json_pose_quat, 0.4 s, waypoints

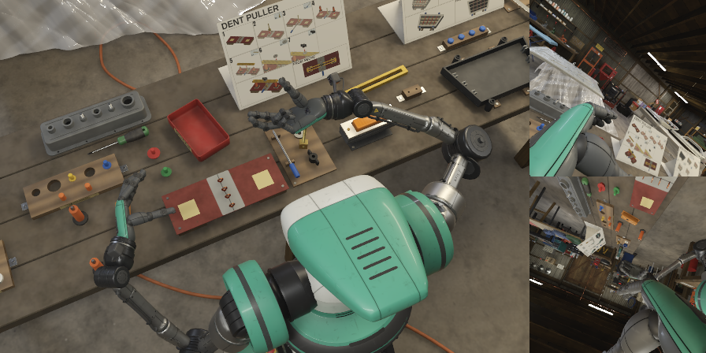R 423 -7 473, 32 71 62, -5 67 -74, 96, tips 15 -12 123, 24 105 124, 6 106 125, -10 40 66, -22 39 60. L 381 307 331, 29 -95 -14, -95 -27 -17, 96, tips 15 12 123, 21 -106 124, 4 -106 125, -13 -107 122, -28 -104 102. Base. Camera -242 297 1519, 42 -18 -89, -41 -91 0
{"right": {"position": [0.423, -0.007, 0.473], "rotation": [0.899, -0.404, 0.160, -0.046], "gripper": 0.096, "thumb": [0.015, -0.012, 0.123], "index": [0.024, 0.105, 0.124], "middle": [0.006, 0.106, 0.125], "ring": [-0.010, 0.040, 0.066], "little": [-0.022, 0.039, 0.060]}, "left": {"position": [0.381, 0.307, 0.331], "rotation": [0.341, 0.567, -0.499, 0.559], "gripper": 0.096, "thumb": [0.015, 0.012, 0.123], "index": [0.021, -0.106, 0.124], "middle": [0.004, -0.106, 0.125], "ring": [-0.013, -0.107, 0.122], "little": [-0.028, -0.104, 0.102]}, "base": [0.000, 0.000, 0.000]}

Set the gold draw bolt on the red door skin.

{"right": {"position": [0.484, -0.060, 0.480], "rotation": [0.873, -0.162, 0.449, 0.100], "index": [0.023, 0.106, 0.124], "little": [-0.021, 0.039, 0.061]}, "left": {"rotation": [0.339, 0.567, -0.499, 0.561]}, "base": [0.000, 0.000, -0.001]}
